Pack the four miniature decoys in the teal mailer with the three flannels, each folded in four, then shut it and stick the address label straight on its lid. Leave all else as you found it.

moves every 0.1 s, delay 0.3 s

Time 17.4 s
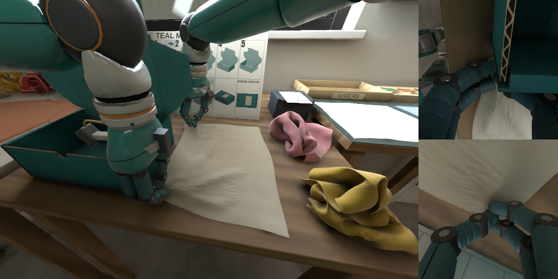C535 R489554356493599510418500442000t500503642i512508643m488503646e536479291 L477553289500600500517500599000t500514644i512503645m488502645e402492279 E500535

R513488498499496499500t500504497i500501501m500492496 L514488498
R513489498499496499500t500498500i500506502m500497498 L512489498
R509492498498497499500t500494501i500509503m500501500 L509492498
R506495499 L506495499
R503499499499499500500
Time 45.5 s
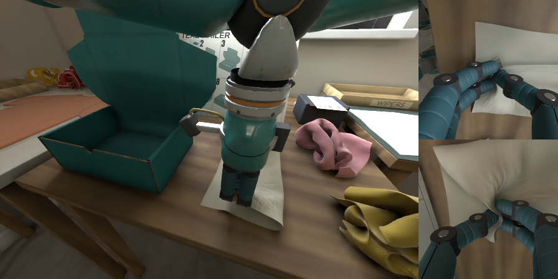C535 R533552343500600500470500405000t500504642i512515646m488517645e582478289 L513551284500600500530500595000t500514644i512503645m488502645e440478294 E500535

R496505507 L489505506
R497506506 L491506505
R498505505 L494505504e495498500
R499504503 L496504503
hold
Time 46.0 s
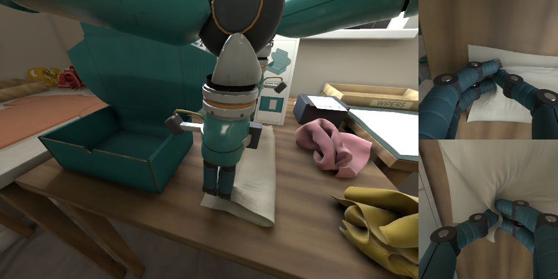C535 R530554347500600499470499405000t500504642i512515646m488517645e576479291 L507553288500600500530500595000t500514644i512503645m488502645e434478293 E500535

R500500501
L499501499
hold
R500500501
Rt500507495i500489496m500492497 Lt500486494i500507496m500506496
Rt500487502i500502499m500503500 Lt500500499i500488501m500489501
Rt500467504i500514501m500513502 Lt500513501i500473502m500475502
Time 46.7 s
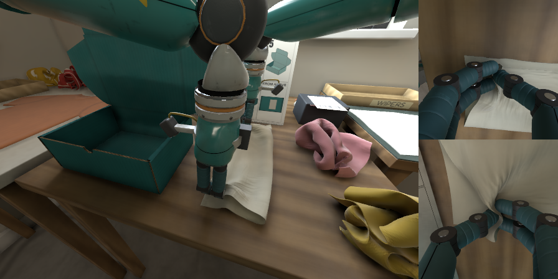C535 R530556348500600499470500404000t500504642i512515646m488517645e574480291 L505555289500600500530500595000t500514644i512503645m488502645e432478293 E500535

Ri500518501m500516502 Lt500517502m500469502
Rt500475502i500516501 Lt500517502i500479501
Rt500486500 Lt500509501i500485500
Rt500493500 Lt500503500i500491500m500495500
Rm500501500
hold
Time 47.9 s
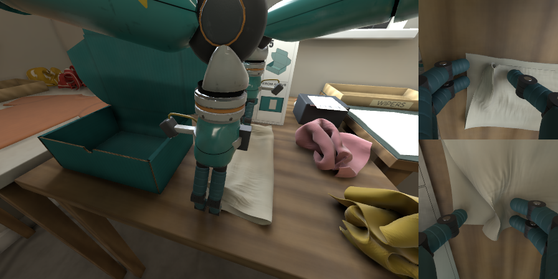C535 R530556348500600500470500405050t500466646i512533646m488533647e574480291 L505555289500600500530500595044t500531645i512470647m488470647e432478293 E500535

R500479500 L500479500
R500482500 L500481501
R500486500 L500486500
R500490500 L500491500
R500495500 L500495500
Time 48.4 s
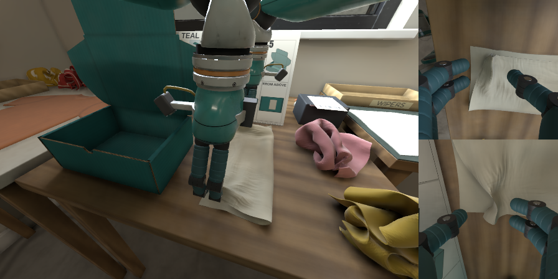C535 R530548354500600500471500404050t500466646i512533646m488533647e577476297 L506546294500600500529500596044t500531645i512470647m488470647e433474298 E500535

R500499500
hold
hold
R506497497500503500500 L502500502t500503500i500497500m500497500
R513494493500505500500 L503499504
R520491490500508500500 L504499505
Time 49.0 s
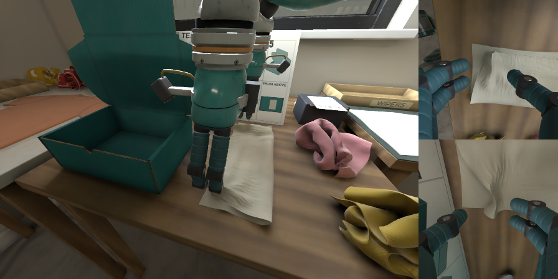C535 R530543348500600500470500405050t500466646i512533646m488533647e576473292 L505541289500600500530500595044t500531645i512470647m488470647e431470294 E500535

R525489487500510500500 L505499506
R526487486500511500500 L506498507
R527487486500511500500 L505498508500501500500
R526487486499511500500e528488488 L505498508
R526487486499511500500 L505498507
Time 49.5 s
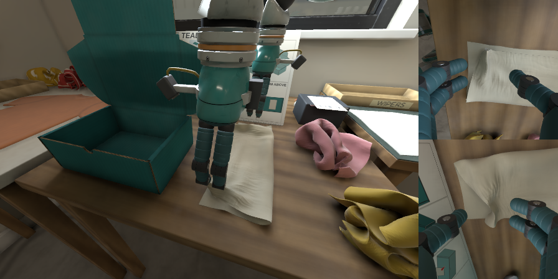C535 R537539344500600500460500408050t500466646i512533646m488533647e586471289 L506541291500600500530500595049t500534645i512468647m488468647e433470294 E500535

R526487487500512500500 L506498507
R527488486500512500500 L506499508
R526487485499512500500 L507499509
R525487485499513500500 L507499510501501500500
R523487484499514500500 L509500511
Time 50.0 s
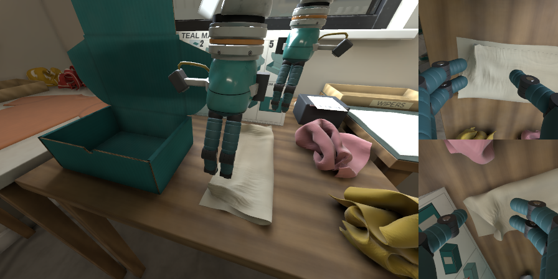C535 R552533342500600500442500418050t500466646i512533646m488533647e603467288 L511541300500600500530500596049t500534645i512468647m488467647e437471299 E500535

R522487484500515500500 L510501512500501500500
R520488484500515500500 L510502513
R517489484499515500500 L510502513500501499500
R515489484499515500500 L511503513
R513490484500515500500 L511503513500501500500
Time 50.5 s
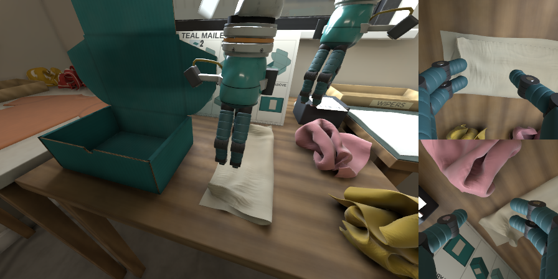C535 R565526334500600500424500435050t500466646i512533646m488533647e616462279 L515541306499600500531500595049t500534645i512468647m488467647e441471299 E500535

R512491485500515500500 L512503514
R511491485499515500500 L512504514501502500500
R511490485499515499500e510488486 L511504514
R511490485500515499500 L511505514500501500500
R511490485500515500500 L511506513500501500500
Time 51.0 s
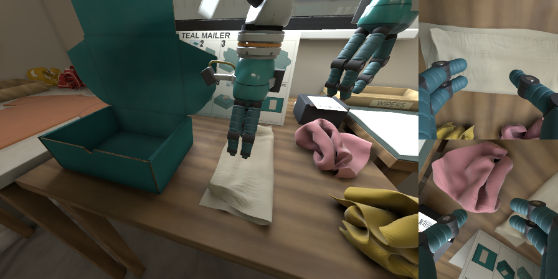C535 R573521325500600501409500459050t500466646i512533646m488533647e624457271 L521543313500600499532501595049t500534645i512468647m488467647e448472299 E500535

R511491485500515500500 L510507512
R509492484499516500500 L509511511
R508492484499515500500 L507516509500501500500
R506493486500513500500 L504521505
R503494488500511500500 L502523501
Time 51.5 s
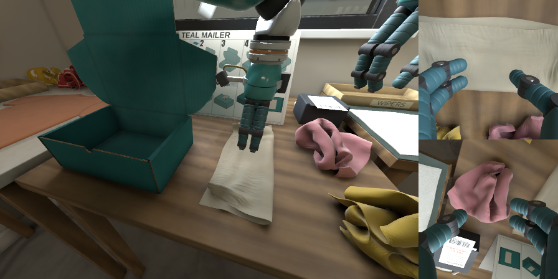C535 R578514311500600501401500488050t500466646i512533646m488533647e627451256 L526544315500600500536500593049t500534645i512468647m488467647e455473293 E500535

R501496491499508500500 L500519500
R501497494500506500500 L500513501
R501498497500503500500 L500507500
hold
hold
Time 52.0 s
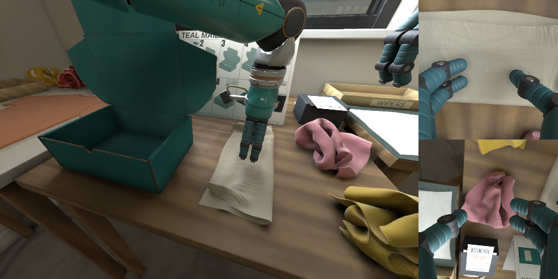C535 R580510304500600500401500510050t500466646i512533646m488533647e630448249 L528554317500600500537501593049t500534645i512468647m488467647e460479291 E500535

Li500499500
L500502500t500496500i500504500m500504500
Lt500495500i500505500m500505500
hold
L500503500t500495500i500505500m500505500
Lt500495500i500505500m500505500
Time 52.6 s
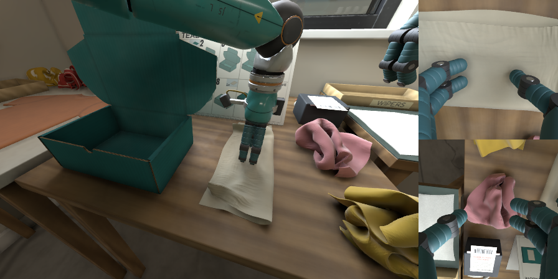C535 R581510304500600500401500513050t500466646i512533646m488533647e631447249 L528556317500600500537500593049t500534645i512468646m488468646e460479291 E500535

Lt500495500
Lt500495500i500505500m500504500
Lt500495500i500505500m500504500
Lt500495500m500504500
Lt500495500i500504500m500504500
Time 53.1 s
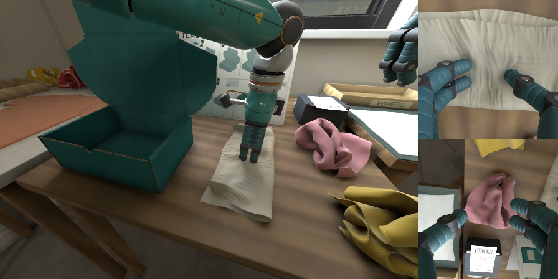C535 R581510304500600500401500513050t500466646i512533646m488533647e631447249 L528556317500600500536500593037t500527645i512474646m488473646e460479291 E500535

L499502500t500495500i500504500m500504500
L499499500t500495500i500504500m500504500
L500495500t500495500i500504500
L501489499t500495500i500504500m500504500
R500500500 L501484499t500495500i500504500
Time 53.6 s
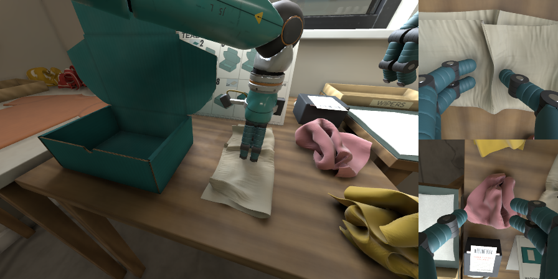C535 R581510304500600500401500513050t500466646i512533646m488533647e631447249 L528556317500600500537500593026t500521645i512479646m488478646e460479291 E500535

L500484497500499500500t500495500i500504500m500504500
L500485497500498500500t500495500i500504500m500504500
L500486496500498500500t500495500i500504500
L500487496t500495500i500504500m500504500
L500491497500499500500t500495500i500504500m500504500
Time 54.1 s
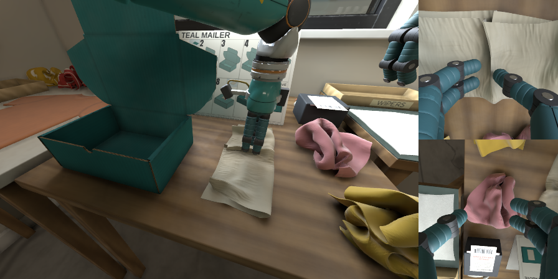C535 R581510304500600500401500513050t500466646i512533646m488533647e631447249 L528550317500600500536500593013t500514645i512484646m488483646e459476292 E500535

L500494498500499500500t500496500i500504500
L500497499i500504500m500504500
Li500504500m500504500
L500500500i500505500
Lm500504500
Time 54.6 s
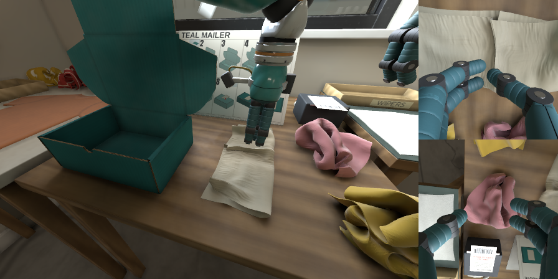C535 R581510304500600500401500513050t500466646i512533646m488533647e631447249 L528544315500600500534500594001t500506645i512490646m488488646e457473293 E500535

Lt500507500i500496500m500498500
L500503501t500515500i500486500m500489500
L499505502t500519500i500482500m500483500
L499508503t500515500i500484500
L499509503500501500500
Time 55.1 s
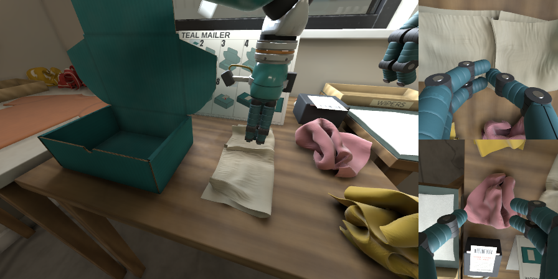C535 R581510304500600500401500513050t500466646i512533646m488533647e631447249 L528544315500600500533500594000t500506646i512494647m488492646e457473293 E500535

L499510503
L499510503500501500500
L499510502500501500500
L499510501500501500500
L500511500
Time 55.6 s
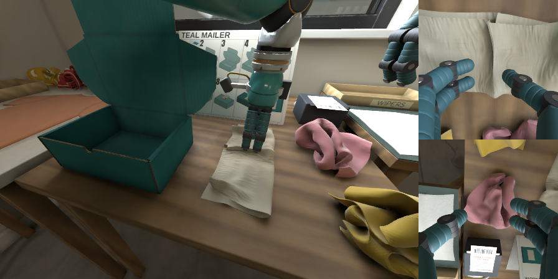C535 R581510304500600500401500513050t500466646i512533646m488533647e631447249 L528548316500600500534500594033t500525646i512475646m488476646e458475293 E500535

L500511500500501500500
L500510500
L500508500
L500506500
L500504500
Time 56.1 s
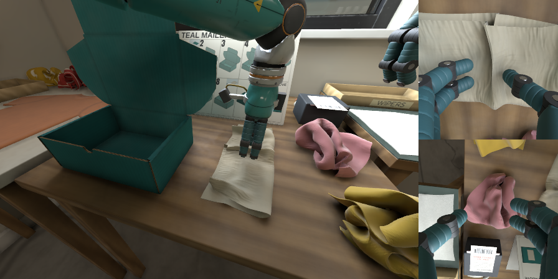C535 R581510304500600500401500513050t500466646i512533646m488533647e631447249 L527553317500600500536500593034t500526646i512475646m488475646e459478292 E500535

L500503500
Lt500501500
Lm500499501
hold
Lt500497501i500504501m500503501
Lt500496500m500504500
Lt500495500i500505500
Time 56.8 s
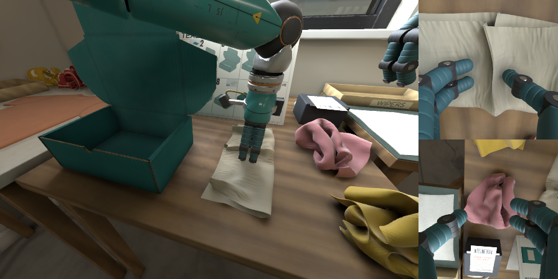C535 R581510304500600500401500513050t500466646i512533646m488533647e631447249 L528556317500600500536500593033t500526645i512475646m488475646e460479291 E500535

Lt500494500i500506500m500505500
hold
Lt500495500i500505500m500504500
Lt500495500i500505500m500504500
Lt500495500i500505500m500504500
Lt500495500i500505500m500504500
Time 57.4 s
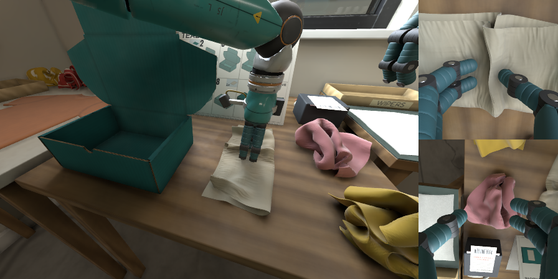C535 R581510304500600500401500513050t500466646i512533646m488533647e631447249 L528555317500600500536500593023t500520646i512480647m488480646e460479291 E500535

Lt500495500i500505500m500504500
Lt500494500i500505500m500504500
Lt500494500i500505500m500504501
Lt500494500i500505500m500504501
Lt500499499i500506500m500505500
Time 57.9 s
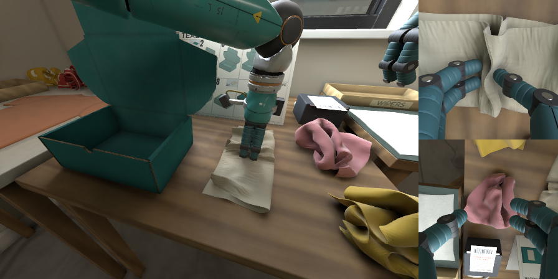C535 R581510304500600500401500513050t500466646i512533646m488533647e631447249 L528555317500600500536500593012t500514646i512485647m488484646e460479291 E500535

Li500506500m500506500
Li500507499m500507499
Li500502499
Lm500506499
Lt500493497i500505498m500504498
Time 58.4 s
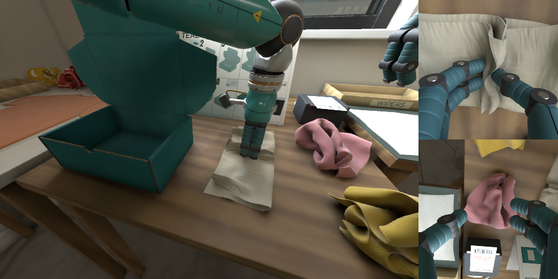C535 R581510304500600500401500513050t500466646i512533646m488533647e631447249 L528555317500600500536500593007t500513646i512489647m488488647e459479291 E500535

Lt500485494i500512496m500510496
Lt500478489i500518493m500516493
Lt500476488i500518492m500517492
hold
hold
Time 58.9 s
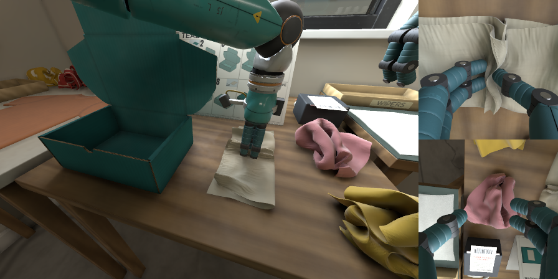C535 R581510304500600500401500513050t500466646i512533646m488533647e631447249 L528555317500600500536500593004t500513646i512492646m488492646e459479291 E500535

L500499500
L500495500
L500490500
L501486499
L501485498
L501485497
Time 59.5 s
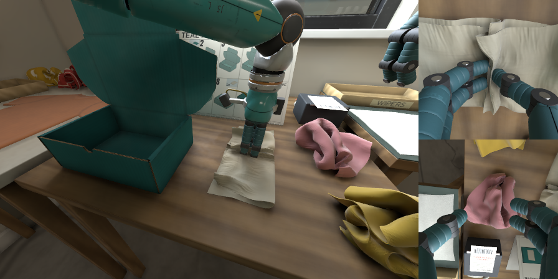C535 R581510304500600500401500513050t500466646i512533646m488533647e631447249 L528555317500600500536500593001t500512646i512494646m488493646e459479292 E500535

L500486496500499500500
L499486495500498500500
L499487495500498500500
L500488496
L500491497500499500500
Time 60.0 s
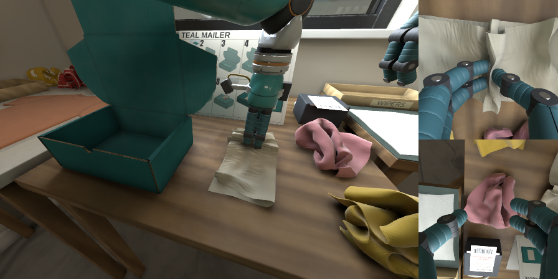C535 R581510304500600500401500513050t500466646i512533646m488533647e631447249 L528547316500600500536500593001t500512646i512494646m488493646e458474293 E500535

L499494498
hold
hold
hold
hold
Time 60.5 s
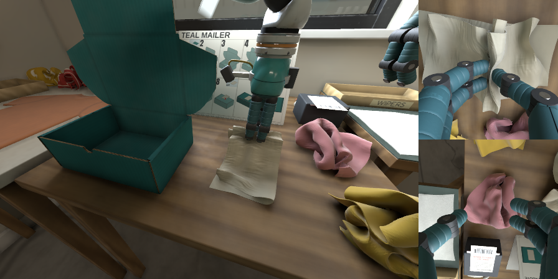C535 R581510304500600500401500513050t500466646i512533646m488533647e631447249 L527541314500600500533500594001t500512646i512494646m488493646e456471293 E500535

L500493499500499500500
L500485498500497500500
L499477496500496500500
L499472495500495500500
L498470495500494500500
L497471495500493500500
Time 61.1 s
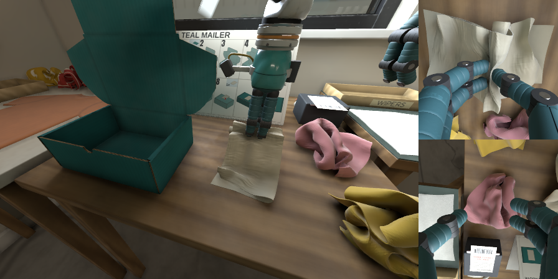C535 R580510304500600500401500513050t500466646i512533646m488533647e631447249 L527538313500600500532500595001t500512646i512494646m488493646e456469294 E500535

L495472494499490500500
L494474494499488500500
L494478494500487500500
L493481494500486500500
L492484494500486500500
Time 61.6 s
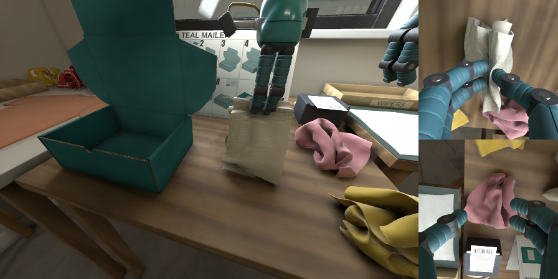C535 R581510304500600500401500513050t500466646i512533646m488533647e631447249 L526523310500600500519500598001t500512646i512494646m488493646e452461295 E500535

L492485495500487500500
L493486496500487500500
L493487496500487501500
L492489496500487501500
L492489496500486500500
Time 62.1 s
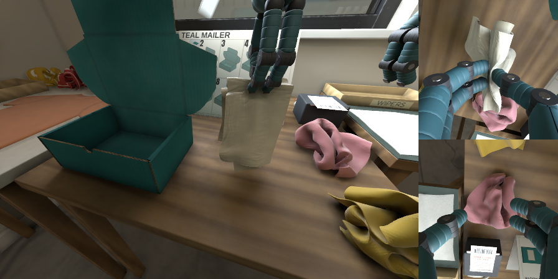C535 R580510304500600500401500513050t500466646i512533646m488533647e631447249 L522513307500600500494500600001t500512646i512494646m488493646e448455295 E500535

L491489496499486500500
L491489497499487500500
L490490498500487500500
L490491498500487500500
L489492499500487500500
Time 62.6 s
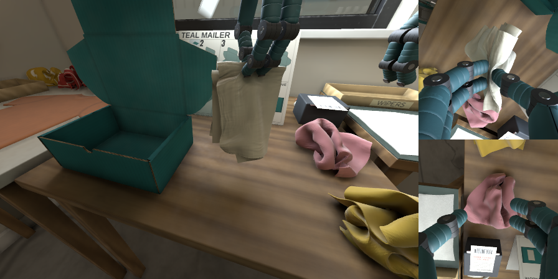C535 R580510304500600500401500513050t500466646i512533646m488533647e631447249 L517506305500600500470500595001t500512646i512494646m488493646e443451295 E500535

L489493499500487500500
L487494500500486500500
L487495500500486500500
L486496501500487500500
L486496502500487500500
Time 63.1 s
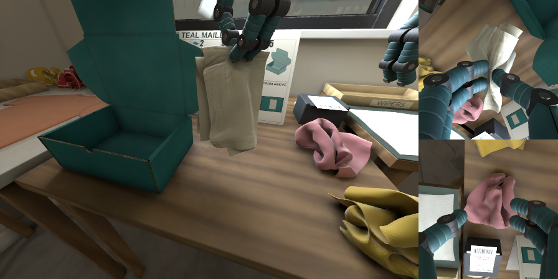C535 R581510304500600500401500513050t500466646i512533646m488533647e631447249 L512501304500600500447500585001t500512646i512494646m488493646e438448294 E500535

L485497502500486501500
L485497503500487501500
L485497503500487500500
L485497502500487500500
L486498502500488500500
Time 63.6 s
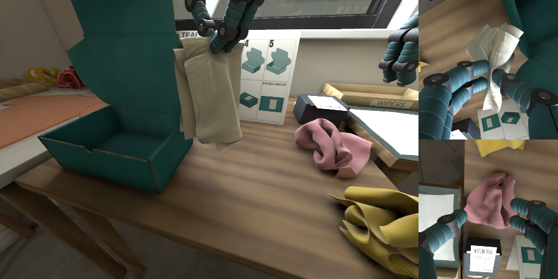C535 R581510304500600500401500513050t500466646i512533646m488533647e631447249 L504499305500600500428500569001t500512646i512494646m488493646e430447293 E500535

L488498502500489500500
L491498502500491500500
L494498501500494500500
hold
L499500500
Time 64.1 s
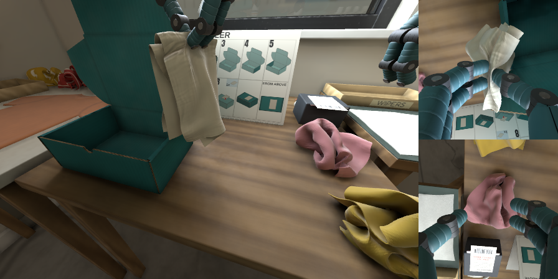C535 R581510304500600500401500513050t500466646i512533646m488533647e631447249 L497498306500600500414500551001t500512646i512494646m488493646e423446292 E500535

hold
hold
hold
hold
L502505501500498500500
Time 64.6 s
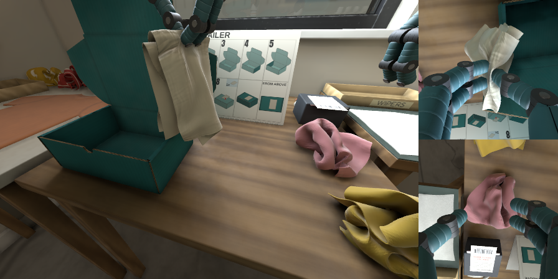C535 R581510304500600500401500513050t500466646i512533646m488533647e631447249 L495497307500600500411500546001t500512646i512494646m488493646e422445291 E500535

L503512501500497500500
L505519501500496500500
L505523502500494500500e505508502
L504525503500494500500
L501524503500495499500
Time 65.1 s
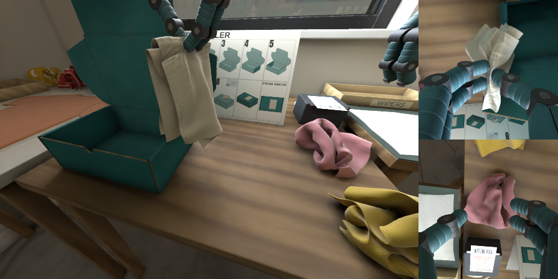C535 R581510304500600500401500513050t500466646i512533646m488533647e631447249 L496500307500600500410500544001t500512646i512494646m488493646e422446292 E500535

L495524504500495498500
L490521506500496497500
L484519507499497497500
L482517507499498497500
L480514508499498497500
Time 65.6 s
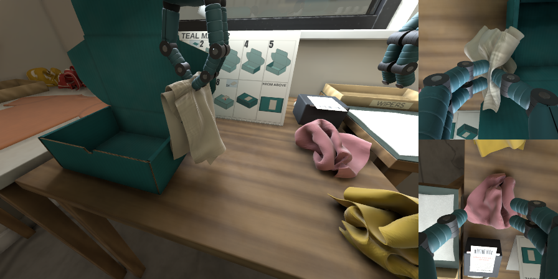C535 R582512310500600500401500512050t500466646i512533646m488533647e632449255 L498514313501600500406501534001t500512646i512494646m488493646e424454297 E500535

L479513508499499496500
L479513508499499496500
L479513507499499497500
L479513507499499496500
L479513507498499496500
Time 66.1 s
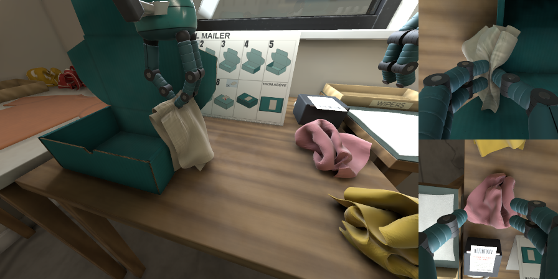C535 R582512310500600500401500512050t500466646i512533646m488533647e633449255 L488523318507600498405508530001t500512646i512494646m488493646e413460293 E500535

L479513507498500496500
L479513506499500496500
L479514506499499495500
L479514506499499495500
L479515507499500495500
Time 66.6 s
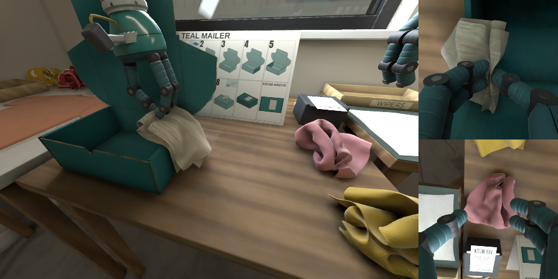C535 R582512310500600500401500512050t500466646i512533646m488533647e633449255 L477530321514599495405515529001t500512646i512494646m488493646e403465289 E500535

L480515506498500495500
L480515506498500496500
L480515506499500496500
L481516505499500496500
L481517505499500496500
